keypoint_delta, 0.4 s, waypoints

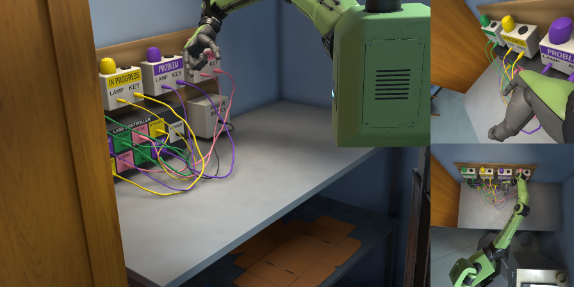R -50 320 1453, 29 49 -82, -87 49 -1, 49, tips 15 3 124, 15 91 126, 6 43 75, -10 40 66. Base. Camera 1455, -2 36 93, 100 6 0

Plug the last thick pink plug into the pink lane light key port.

R499500499496502499504498500t501500500m500500500r500500499 B500500434
